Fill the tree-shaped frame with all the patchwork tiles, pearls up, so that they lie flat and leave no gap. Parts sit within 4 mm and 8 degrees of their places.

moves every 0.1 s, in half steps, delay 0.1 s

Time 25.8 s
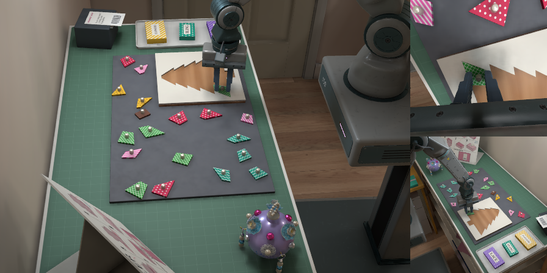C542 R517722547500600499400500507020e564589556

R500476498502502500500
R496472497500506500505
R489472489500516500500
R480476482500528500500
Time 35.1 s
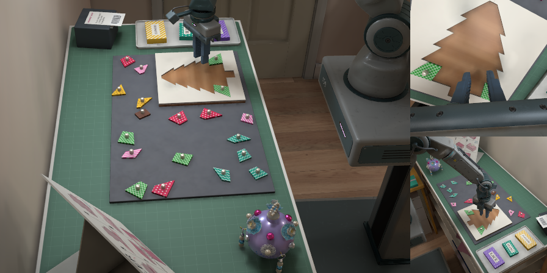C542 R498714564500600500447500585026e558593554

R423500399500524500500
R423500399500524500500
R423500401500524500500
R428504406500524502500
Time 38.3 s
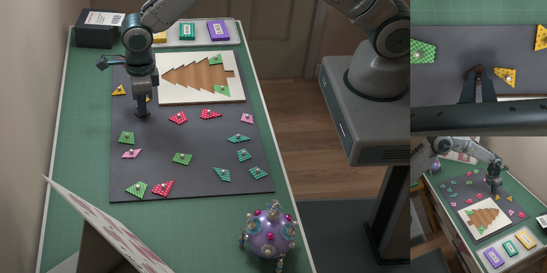C542 R466722523500600500480500598009e537613531

R506466503500496500500
R518464514500492500500
R531468524500484498500
R551478540500474498500
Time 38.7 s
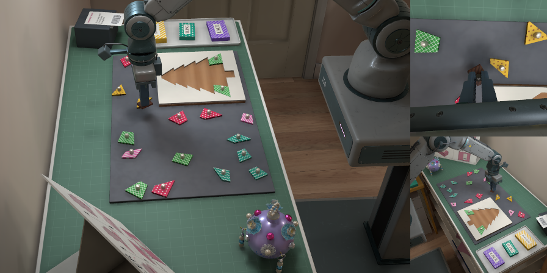C542 R469715525500600500474500597009e542607534

R567488552500464500500
R583494564500458500500
R591498569500454498500
R594500571500452498500
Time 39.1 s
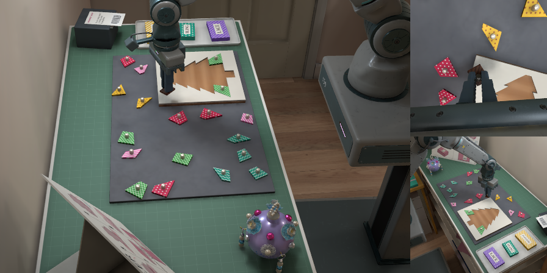C542 R489714540500600500442500582009e552596543

R594500571500450500500
R596500573500450500500
R596500573500452498500
R589502567500454498500
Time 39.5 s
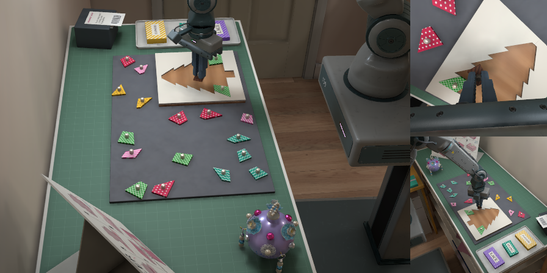C542 R507714554500600500420500559009e564588553

R580506560500458498500
R565510548500466500500
R547514536500476500500
R529512521500484498500
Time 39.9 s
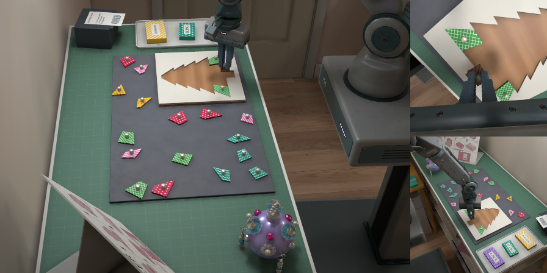C542 R521716564500600500407500537009e572585560

R513510510500492498500
R505506505
R502502502
hold
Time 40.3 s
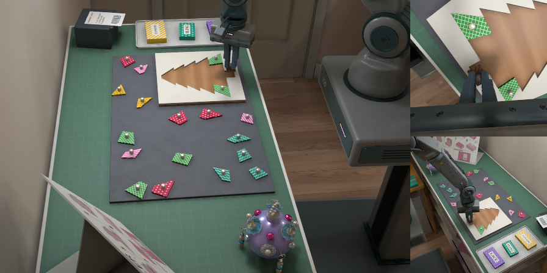C542 R523717566500600500406500533009e572586561

hold
R498506500
R498514502500498502500
R498518502
R500518500
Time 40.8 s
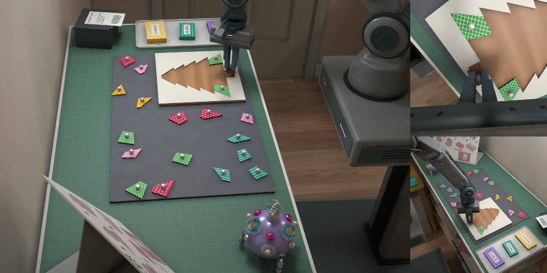C542 R523719566500600500406500533009e570587562

R500514500
R500510500
R500508500
R500506500
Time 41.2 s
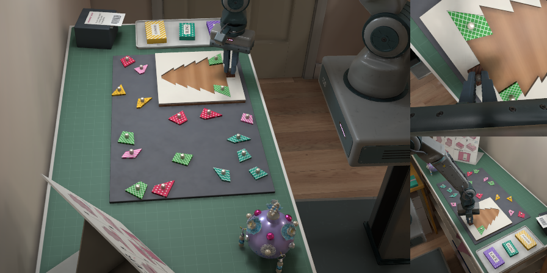C542 R523722566500600500405500533009e568588562

hold
hold
hold
R500500500500500500511
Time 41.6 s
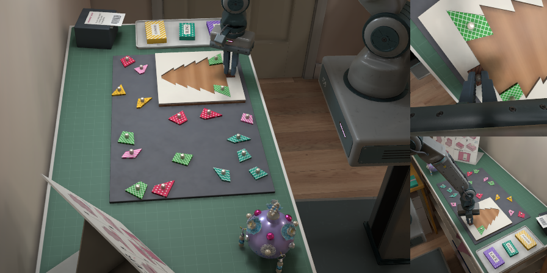C542 R523723566500600500405500533009e568588562

hold
hold
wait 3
R500492500
R500484500
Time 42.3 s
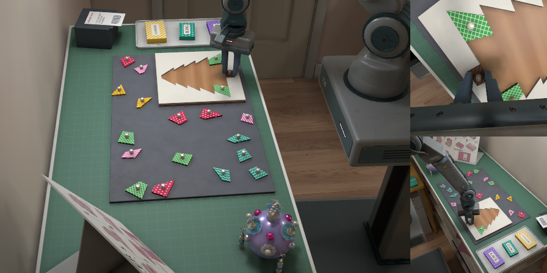C542 R523722566500600500405500533020e568588562

R500476498500502500500
R497472492500506498505
R489472479500514500500
R481478460500524500500
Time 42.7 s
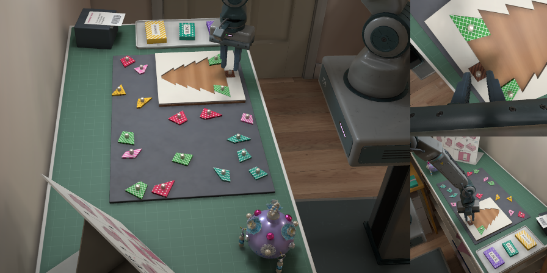C542 R522717564500600500407500538025e572585559

R470484437500540500500
R457492417502554500500
R449496400502564500500
R445500386500572500500
